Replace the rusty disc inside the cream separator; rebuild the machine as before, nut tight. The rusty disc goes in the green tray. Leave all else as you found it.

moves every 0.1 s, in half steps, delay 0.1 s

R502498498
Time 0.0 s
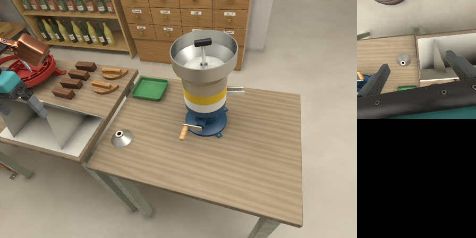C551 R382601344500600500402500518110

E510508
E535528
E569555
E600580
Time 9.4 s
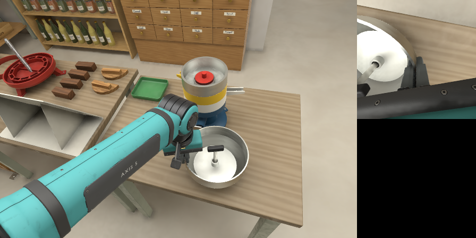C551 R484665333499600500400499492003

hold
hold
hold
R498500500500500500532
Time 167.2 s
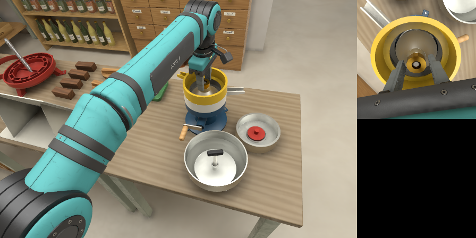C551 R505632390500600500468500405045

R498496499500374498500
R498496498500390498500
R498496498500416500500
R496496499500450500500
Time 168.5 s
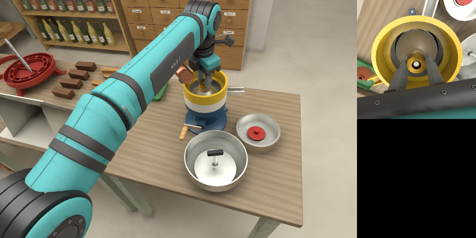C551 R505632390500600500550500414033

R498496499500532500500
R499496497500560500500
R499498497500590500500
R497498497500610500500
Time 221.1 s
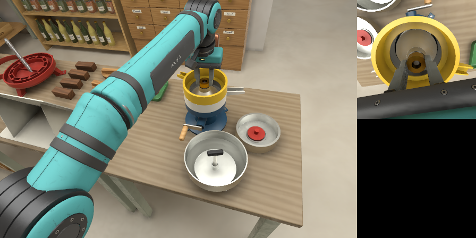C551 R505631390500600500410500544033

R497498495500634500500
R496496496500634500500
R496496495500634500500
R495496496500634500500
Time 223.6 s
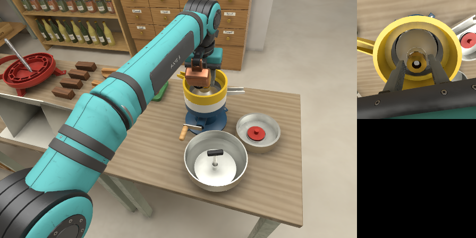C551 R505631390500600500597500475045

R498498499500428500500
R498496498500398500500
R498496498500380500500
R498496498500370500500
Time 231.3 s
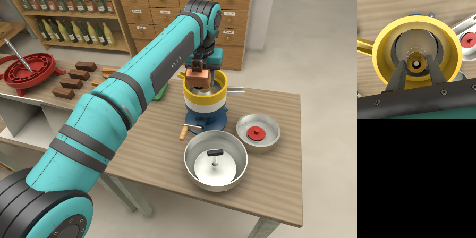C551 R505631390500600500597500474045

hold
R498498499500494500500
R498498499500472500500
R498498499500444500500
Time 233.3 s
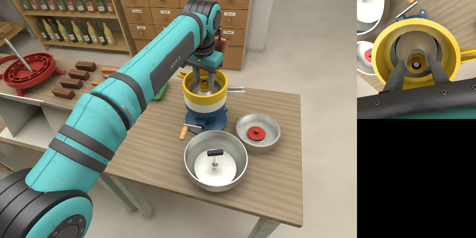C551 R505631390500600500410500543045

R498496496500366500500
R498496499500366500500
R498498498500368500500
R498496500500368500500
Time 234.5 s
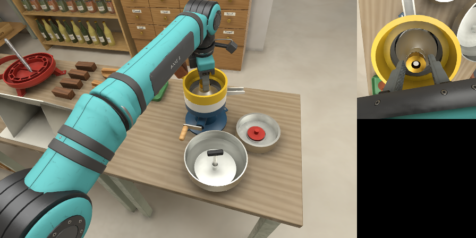C551 R505631390500600500528501404045

R499498498500444500500
R498498499
hold
hold
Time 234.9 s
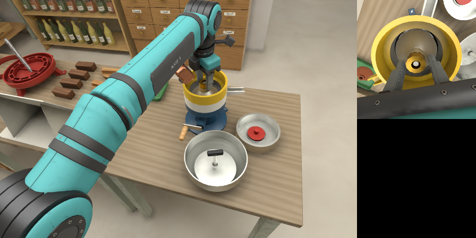C551 R505631390500600500550501414045

hold
R497496498498500499460
R497496498500500500460
R498496499500500500467
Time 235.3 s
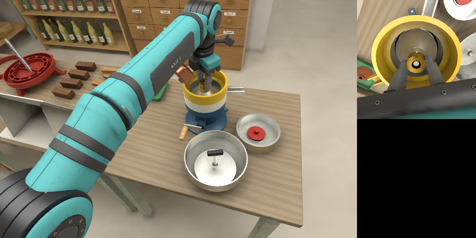C551 R505631390500600500551500414033

hold
R499496497500506500500
R499496497500528500500
R499496497500556500500
R497496496500590500500
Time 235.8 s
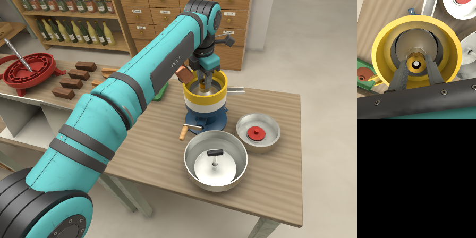C551 R505631390500600500543500410033

R499496497500614500500
R499496498500630500500
R498496498500634500500
R498496496500636500500
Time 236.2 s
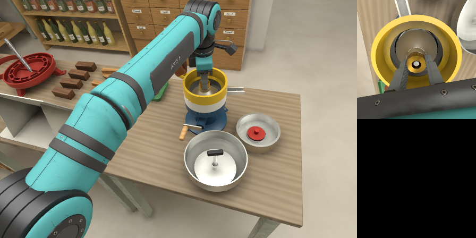C551 R505631390500600500480500402033

R499496496500636500500
R498496496500638500500
R499496496500638500500
R498496496500636500500
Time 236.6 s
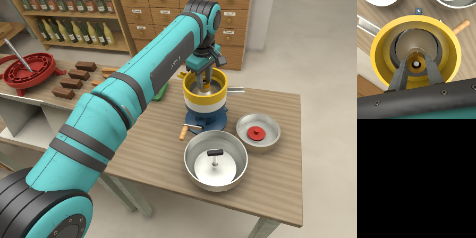C551 R505632390500600500416500445033

R498496495500636500500
R497496495500636500500
R496496496500638500500
R495496494500638500500
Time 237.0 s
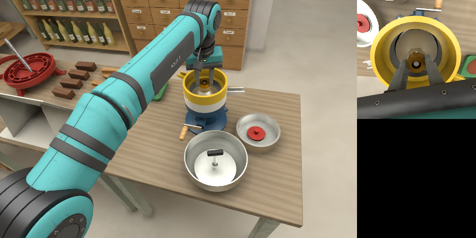C551 R505632390500600500405500530033

R496496495500634500500
R497496495500626500500
R496496495500616500500
R495496496500598500500
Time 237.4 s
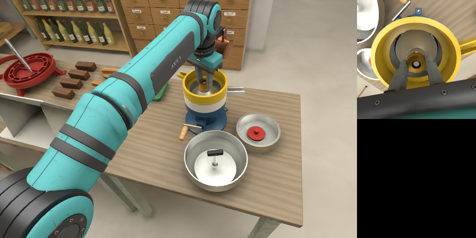C551 R505632390500600500443500582033

R496496495500584500500
R495496496500574500500
R495496497500570500500
R495496495500568500500
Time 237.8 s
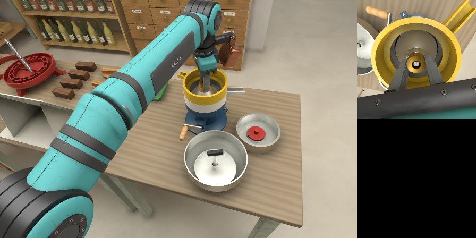C551 R505632390500600500489500599033

R494496496500568500500
R496496496500568500500
R496496497500570500500
R498496498500492500500
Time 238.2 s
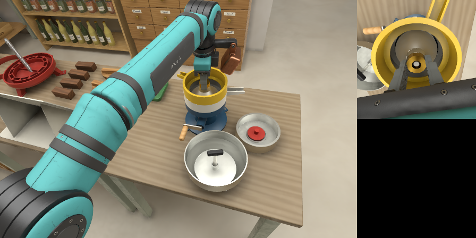C551 R505632390500600500526500596034

hold
hold
hold
hold
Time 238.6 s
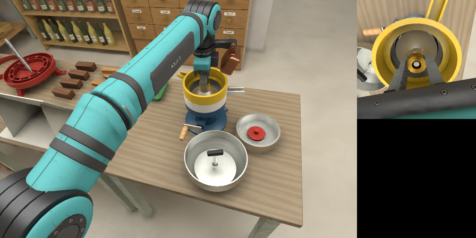C551 R505632390500600500519500598033

R498498498500498500517
hold
hold
hold
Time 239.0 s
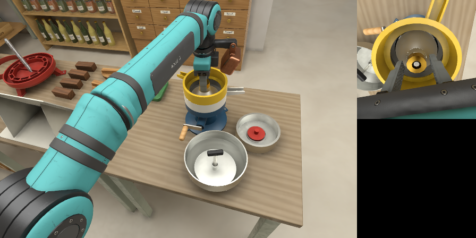C551 R505632390500600500518500598050

R498496498
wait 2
R498484498502502500500
R500466498
R507436493500494500500
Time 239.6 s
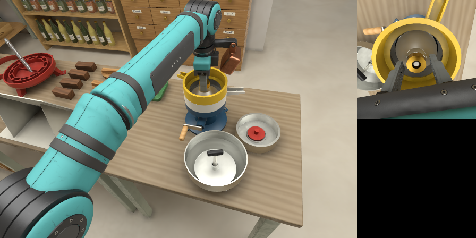C551 R505630390500600500519500598050

R518414486500482500500
R544412474500470500500
R569426459500462500482
R587458448500456500500
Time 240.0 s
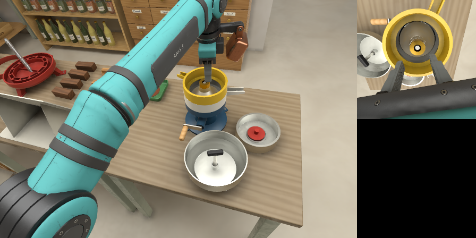C551 R513616385500600500502500600032

R593488445500454500500
R589516447500454498500
R585532449500454498500
R578546453500454498500
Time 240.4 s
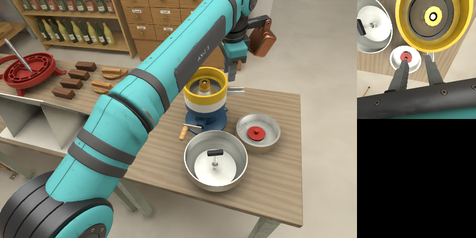C551 R527618378500600500478500598032

R576552456500454500500
R571558459500454500500
R568562461500454500500
R563566463499454497500
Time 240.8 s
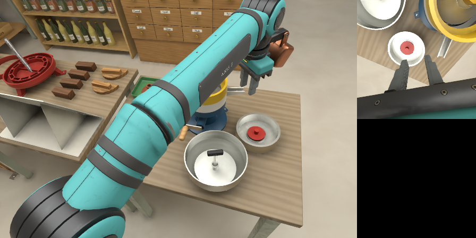C551 R540627371499600501453499588032

R563570463499454497500
R561574463499454497500
R562578463500454500500
R564580465500454500500
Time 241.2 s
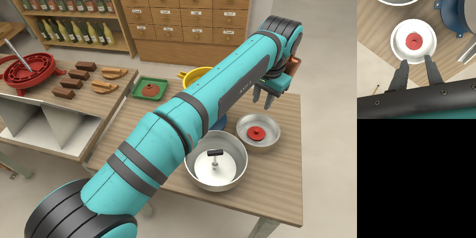C551 R550640365500600500431500572032

R563584464500454500500
R564586464501456499500
R560586466502460499500
R550568473502470499500
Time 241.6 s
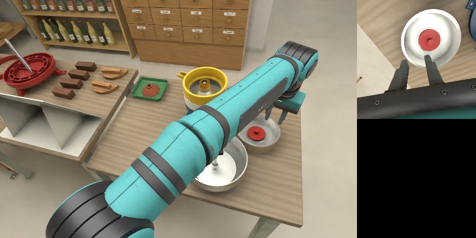C551 R562655359500600501414500552032

R533548480499480498500
R517524489499490498500
R506508495
R501500497500498500500
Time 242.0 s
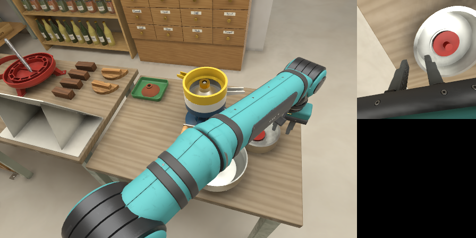C551 R566662357500600500410500544032

hold
hold
hold
R498508501
R498522501
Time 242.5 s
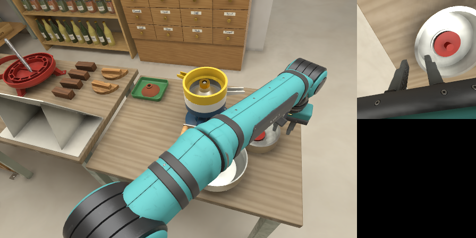C551 R566662357500600500410500543032

R498544501
R497558499
R497556499
R497544499
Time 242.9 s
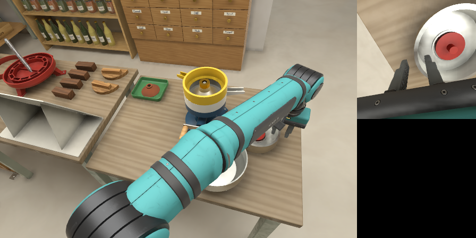C551 R566670357500600500410500543032

R497524499
hold
hold
hold
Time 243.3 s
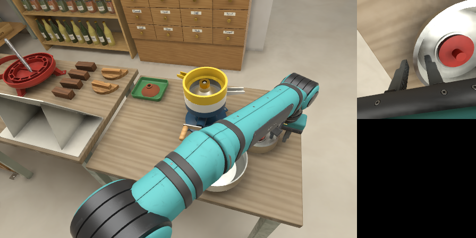C551 R566675357500600500410500543032

hold
hold
R499496498
hold
hold
R499496498500500500468
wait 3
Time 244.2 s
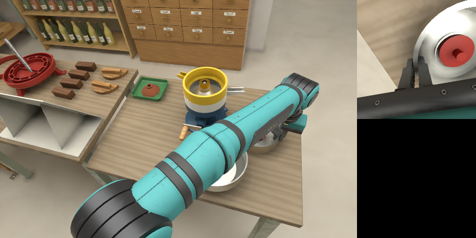C551 R566675357500600500410500543006

R497490499
R497474499
R499446498
R498410496
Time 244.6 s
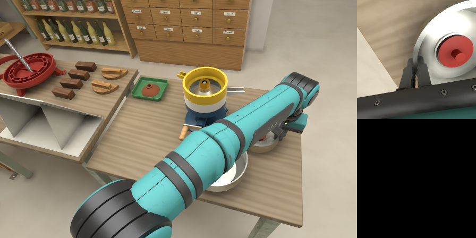C551 R566672357500600500410500543007

R499380494
R497360493
R495352494
R489352496
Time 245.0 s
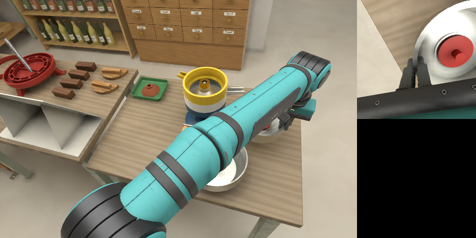C551 R566651356500600500410500543007

R480352501
R469354508
R452362521
R432376535
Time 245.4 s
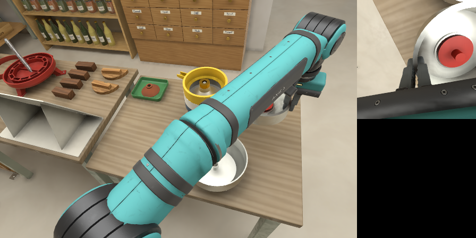C551 R562627358500600500410500543007

R411398547
R395424559
R383452567
R377480572
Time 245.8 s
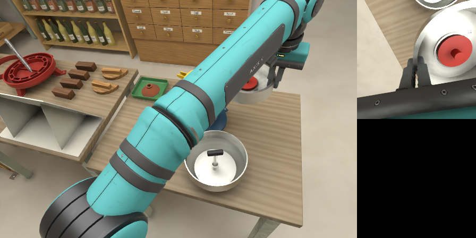C551 R544612369501600500410501543006

R379504571
R384520567
R402526556
R426526540
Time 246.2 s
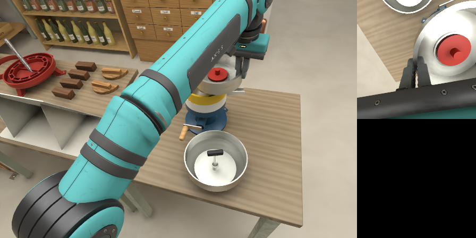C551 R527615379501600500410501543006

R454518524
R477508511
hold
hold
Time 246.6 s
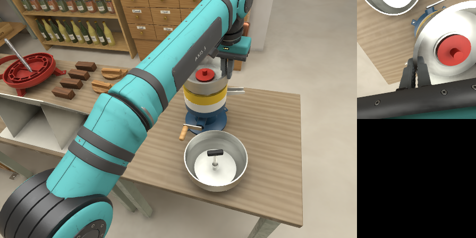C551 R522618382500600500410500543006

hold
R495502498
R495510498
R495514498
R495514498
hold
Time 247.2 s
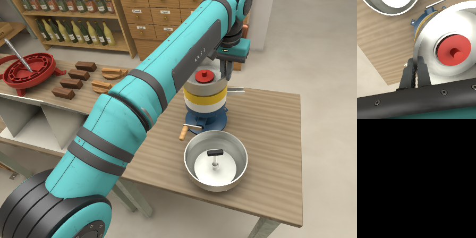C551 R521620382500600500410500543006

R497502499
hold
hold
R497496499500500500526
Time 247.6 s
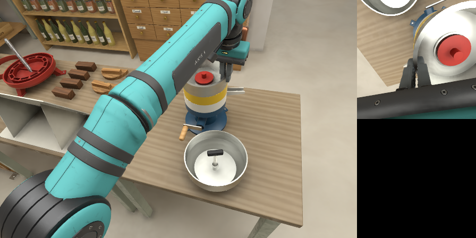C551 R521621382500600500410500543006

hold
hold
hold
hold
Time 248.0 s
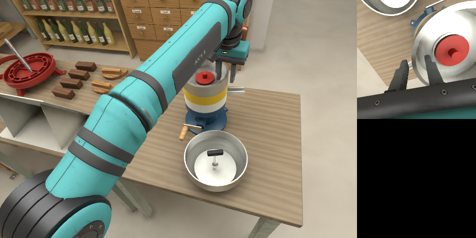C551 R521621382500600500410500543032

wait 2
R499484498
R498468496
R494442492502496499500
R485424483502492499500
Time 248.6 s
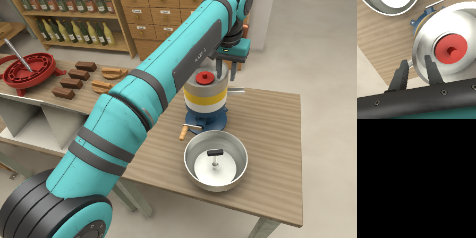C551 R521616382500600500409500542032

R464418457502484499500
R444432431499476498503
R430462408499470498500
R423496399500468500500
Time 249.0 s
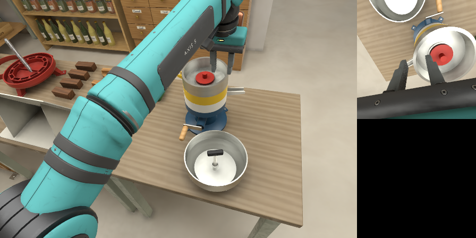C551 R514606373501600501405500532035

R424528397500466500500
R426548398500466500500
R431562403498464500500
R433572406498466500500
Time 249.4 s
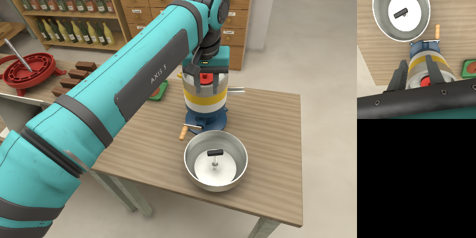C551 R502613356501600501401501512035

R437580413500468500500
R440588416500472500500
R444596423500480500500
R449602433500488500500
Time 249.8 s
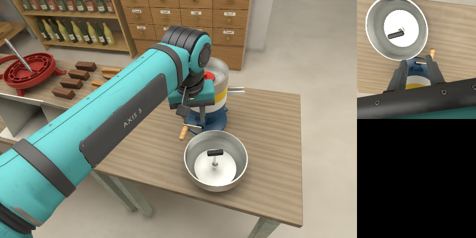C551 R492628341501600500400501495035

R455604446500494500500
R461598459
R472580472
R481556482
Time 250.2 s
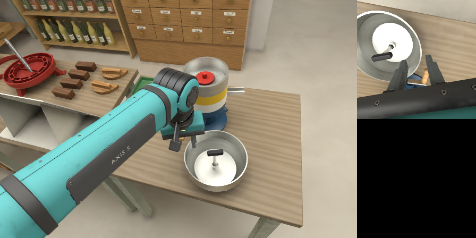C551 R485645334501600500400501492035

R489528489
R494510496
hold
hold
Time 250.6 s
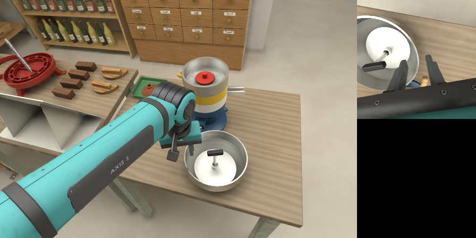C551 R484649333500600500400501492035

R498514500
R498534498
R498564500
R498582500
R498578498
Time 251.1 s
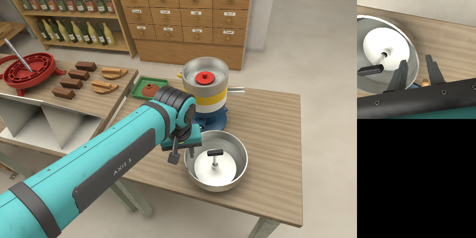C551 R484656333500600500400500492035

R498560498
R498534498
hold
hold
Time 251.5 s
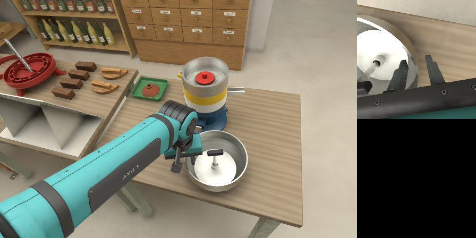C551 R484666333500600500400500492035

hold
hold
R498498498500500500465
hold
hold
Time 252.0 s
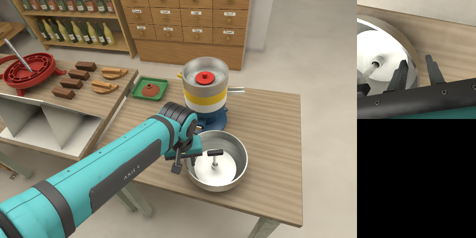C551 R484666333500600500400500492023

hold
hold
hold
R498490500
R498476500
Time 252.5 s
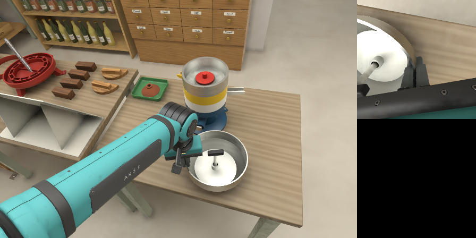C551 R484666333500600500400500492003

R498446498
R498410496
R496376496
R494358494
